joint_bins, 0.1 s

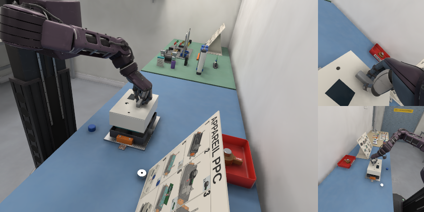R joints 101 36 -111 114 55 -62 78, 510 -59 996, -2 -2 -100, 98 21 -2, 11, tips 14 25 105, 20 48 106, 6 48 105, -8 36 47, -18 35 43. Torso joints 702. Base. Camera 806 -632 1358, -31 80 -50, 90 42 11

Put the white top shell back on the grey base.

127 128 128 127 127 128 128 0 128 128 128 128 128 128 128 128 128 128 128 128 128 128 128 128 128 128 128
